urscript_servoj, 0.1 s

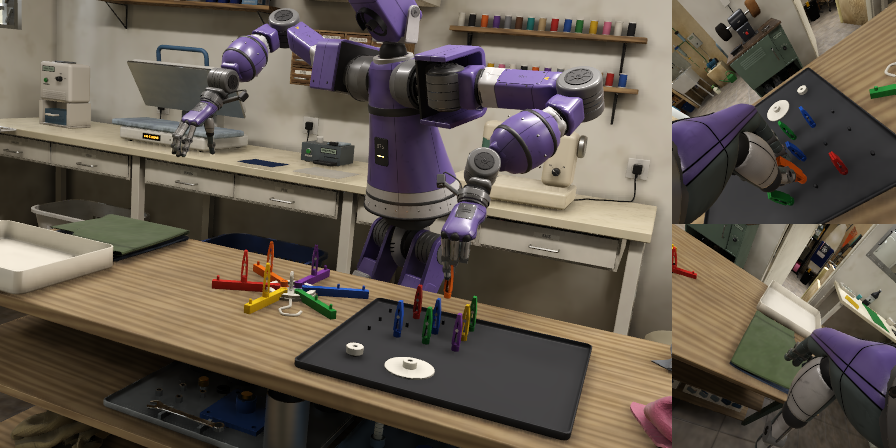R joints 21 116 -35 121 98 -17 3, 371 -389 222, 0 0 -100, 95 30 0, 96, tips 15 -12 123, 21 106 124, 4 106 125, -13 107 122. L joints 89 111 -111 125 29 -38 76, 279 482 115, 0 0 -100, -89 -46 0, 0, tips 14 -36 124, 16 -56 126, 6 -45 63, -10 -37 59. Torso joints 507. Base. Camera 1321 1366 489, -63 -75 -22, -78 62 9
servoj([0.3597, 2.0207, -0.6076, 2.1133, 1.7175, -0.2943, 0.0495]) # right
rq_move(0) # right
set_thumb([0.015, -0.012, 0.123]) # right
set_index([0.021, 0.106, 0.124]) # right
set_middle([0.004, 0.106, 0.125]) # right
set_ring([-0.013, 0.107, 0.122]) # right
servoj([1.5459, 1.9347, -1.9397, 2.1763, 0.4993, -0.6636, 1.3312]) # left
rq_move(255) # left
set_thumb([0.014, -0.036, 0.124]) # left
set_index([0.016, -0.056, 0.126]) # left
set_middle([0.006, -0.045, 0.063]) # left
set_ring([-0.010, -0.037, 0.059]) # left
set_torso([0.507])
set_base([0.000, 0.000, 0.0000])

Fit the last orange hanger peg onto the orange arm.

servoj([0.3563, 2.0188, -0.6033, 2.1116, 1.7159, -0.2963, 0.0515]) # right
servoj([1.5209, 1.9512, -1.8079, 2.2323, 0.6264, -0.7461, 1.2589]) # left
rq_move(254) # left
set_thumb([0.021, -0.068, 0.109]) # left
set_index([0.023, -0.024, 0.109]) # left
set_base([0.000, 0.000, -0.0001])
